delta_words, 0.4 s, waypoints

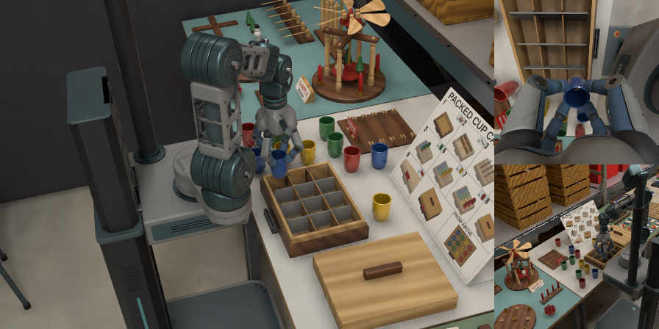R 9 988 1260, 0 100 0, -87 0 50, 41, tips 0 -30 157, 30 0 157, 0 30 158, -30 0 157. Base. Camera 1142, -5 63 78, 100 7 0

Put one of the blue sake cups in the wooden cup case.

R down 24 away 2 tipaway 1 cw 1 close 15t500509497i488500495m500485494r514500495 B500500500
